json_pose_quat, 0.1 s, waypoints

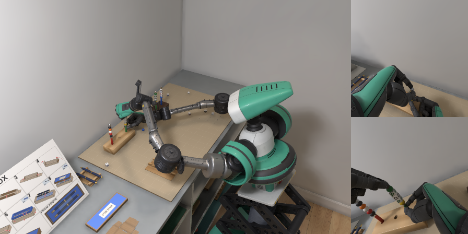R 718 253 75, 17 91 -38, 98 -18 1, 0, tips 15 37 123, 16 54 125, 7 45 63, -10 43 56, -22 42 51. L 714 266 174, 42 -40 -82, -68 -73 1, 1, tips 15 -34 124, 16 -56 125, 6 -45 65, -10 -42 58, -22 -41 52. Base. Camera -311 1120 1092, 51 -63 -58, -78 -63 1
{"right": {"position": [0.718, 0.253, 0.075], "rotation": [0.353, -0.636, -0.532, -0.432], "gripper": 0.000, "thumb": [0.015, 0.037, 0.123], "index": [0.016, 0.054, 0.125], "middle": [0.007, 0.045, 0.063], "ring": [-0.010, 0.043, 0.056], "little": [-0.022, 0.042, 0.051]}, "left": {"position": [0.714, 0.266, 0.174], "rotation": [0.114, 0.887, -0.348, 0.281], "gripper": 0.001, "thumb": [0.015, -0.034, 0.124], "index": [0.016, -0.056, 0.125], "middle": [0.006, -0.045, 0.065], "ring": [-0.010, -0.042, 0.058], "little": [-0.022, -0.041, 0.052]}, "base": [0.000, 0.000, 0.000]}

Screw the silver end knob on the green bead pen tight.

{"right": {"position": [0.719, 0.254, 0.075], "rotation": [0.356, -0.639, -0.530, -0.430], "thumb": [0.018, 0.060, 0.114], "index": [0.021, 0.033, 0.114], "little": [-0.021, 0.041, 0.052]}, "left": {"position": [0.719, 0.267, 0.174], "rotation": [0.206, 0.723, -0.617, 0.233], "gripper": 0.000, "thumb": [0.016, -0.045, 0.121], "index": [0.018, -0.046, 0.122], "middle": [0.006, -0.045, 0.064], "ring": [-0.010, -0.043, 0.057], "little": [-0.022, -0.042, 0.051]}, "base": [0.000, 0.000, -0.001]}
